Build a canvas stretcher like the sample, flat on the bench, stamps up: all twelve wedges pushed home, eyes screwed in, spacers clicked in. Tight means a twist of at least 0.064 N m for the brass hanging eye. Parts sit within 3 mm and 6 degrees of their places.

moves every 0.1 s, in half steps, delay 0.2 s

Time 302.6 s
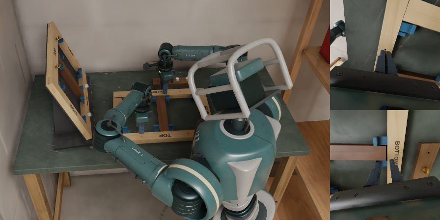C543 R511777584500600500468500595024e584714566 L488778516500600499489501599003e464710445

R515502601502522500500
R513502582502518500500
R507504556502512500500
R502504531
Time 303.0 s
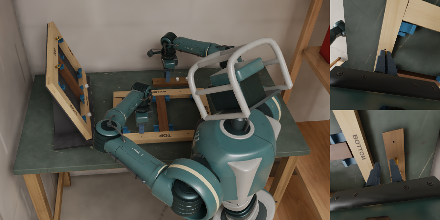C543 R514777605501600500482500598024e578715565 L488778516500600499490501599003e464710445

hold
hold
hold
hold
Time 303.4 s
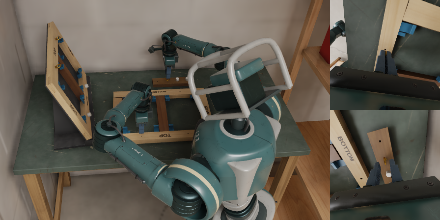C543 R515777612501600500487500599024e572716564 L488778516500600499490501599003e464710445

hold
hold
L500500502
hold
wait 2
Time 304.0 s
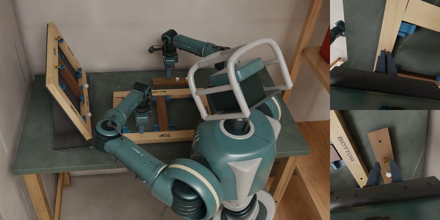C543 R515777612501600501488499599024e572716564 L488778516500600499490501599003e464710445

L500510500
L500518500
L500518500
L500512500
L500510500
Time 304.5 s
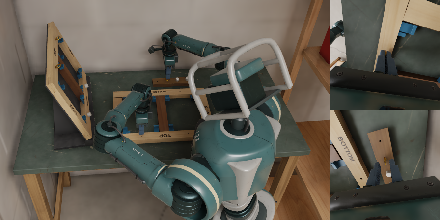C543 R515777612501600501487499599024e572716564 L488780516500600499490501599003e464711446

L500508500
hold
R500500502
hold
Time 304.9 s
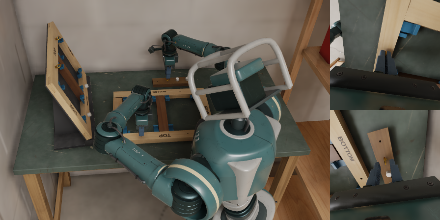C543 R515777612501600501487499599024e572716564 L488782516500600499490501599003e464712446

R500500500
hold
R500502500 L500504500500502500500
R500512500 L500504500500518500500
R502524500 L500504500500540500500
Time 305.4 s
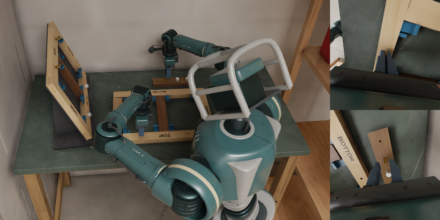C543 R515777612501600501487499599024e572716564 L488782516500600499490501599003e464712446

R502528500 L500504500500568500500
R500526500500498500476 L498504500500590500500
R500516500 L500504500500602500500
L500504500500606500500
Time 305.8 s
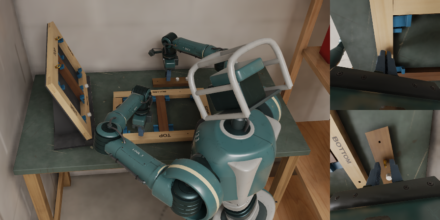C543 R515782612501600501487499599024e572718564 L488782516500600499528501596003e464712446

R500500502 L500504500500608500500
L500506500498610500500
L500506500498608500500
L500506500500610498500
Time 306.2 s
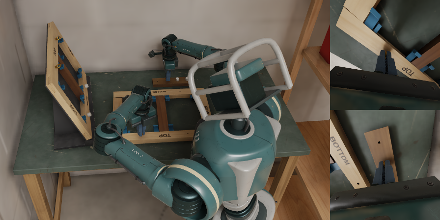C543 R515783613501600501487499599003e572719564 L488782516500600499588501547003e464713446

L500506500500610498500
L500506500498608500500
L500506500498608500500
R500498500 L500506500500610500500
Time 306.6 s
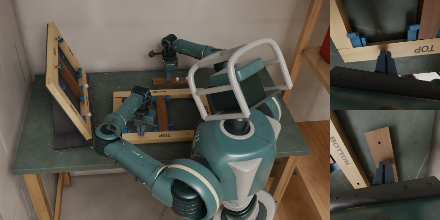C543 R515783612501600501487499599003e572719564 L488782516500600499594500466003e464714445

R500478500 L500508500500610500500
R501458494500494500500 L500508500498608500500
R507458467500468500500 L500508500498606500500
R515468436498438500500 L500508500500606500500
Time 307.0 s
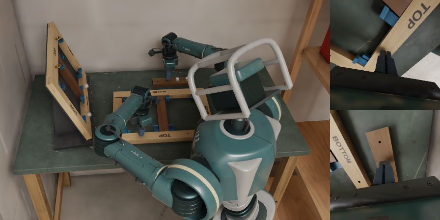C543 R515780612501600501486499599003e572718564 L488782516500600499540499408003e464715445

R520484416498416500500 L500508500500608502500
R521496404498406500500 L500508500500608502500
R522502398500400500500 L500508500500610500500
R524502399498400500500 L500508498500610500500
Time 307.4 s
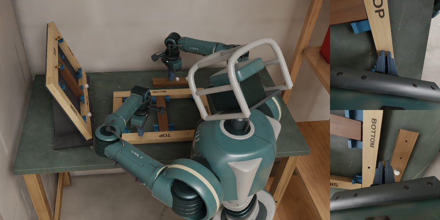C543 R519774598500600501440499580003e585714566 L488782516500600499461499408003e464715445

R524504399498400498500 L500510498500608502500
R522504398498402498500e537496497 L500510498500604502500
R522504398498402500500e533496496 L500510498500586500500
R522504400498400500500e525498497 L500510498500562500500
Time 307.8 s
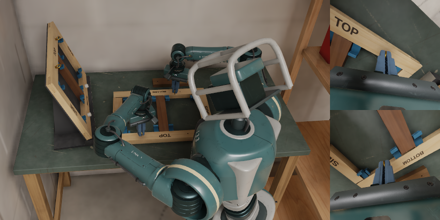C543 R524775575500600502401500517003e598714565 L488782516500600499406500465003e464716445

R522504398498400498500e517500497 L500510498500534500500
R522502398498400498500e508500500
R522504398498400498500e502502500
R522504398500400498500e493500503
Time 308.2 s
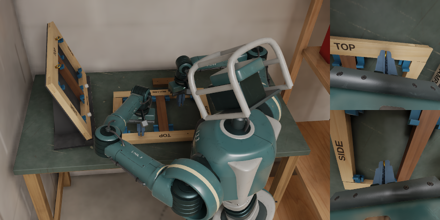C543 R529775556500600501412500453003e604714564 L488782516500600499400500503003e464716445

R522504398500400498500
R521502402498406500500
R517506422498424500500
R513508445498446498500
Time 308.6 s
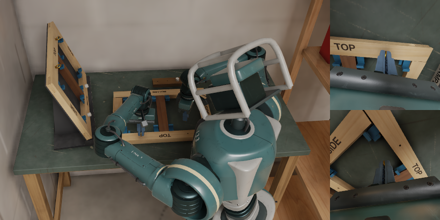C543 R535775531500600501479501402003e603714565 L488782516500600499400500503003e464716445

R506506471498472498500
R502502492500492500500
hold
hold
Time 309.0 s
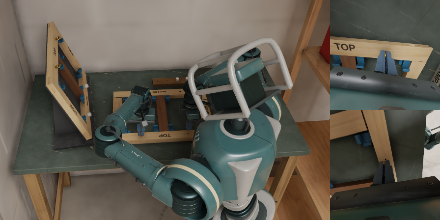C543 R537776520500600501513500401003e598715565 L488782516500600499400500503003e464716445

R498500500
hold
R498506500
R498514500
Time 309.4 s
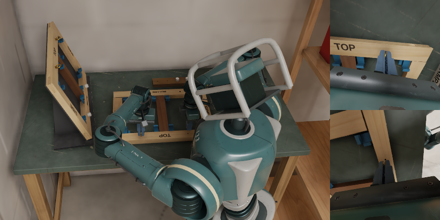C543 R537776520500600501513501401003e598715565 L488782516500600499400500503003e464716445

R498518500
R498516500
R498512502
R500510500
